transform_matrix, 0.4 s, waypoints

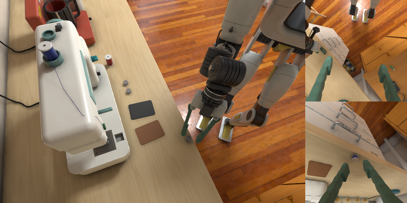R 519 -263 47, 50 -1 -87, 3 100 0, 38. L 433 -13 355, 0 0 -100, 0 100 0, 124. Camera 748 -329 629, -44 -17 -88, -42 91 3
right matrix: -0.866 0.030 0.499 0.519 0.026 1.000 -0.014 -0.263 -0.499 0.001 -0.866 0.047; gripper: 0.038
left matrix: -1.000 0.001 0.000 0.433 0.001 1.000 0.000 -0.013 0.000 0.000 -1.000 0.355; gripper: 0.124

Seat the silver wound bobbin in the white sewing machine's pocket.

right matrix: -0.866 0.031 0.499 0.528 0.026 1.000 -0.016 -0.264 -0.499 -0.001 -0.866 0.022
left matrix: -1.000 0.001 0.000 0.434 0.001 1.000 0.000 -0.013 0.000 0.000 -1.000 0.355
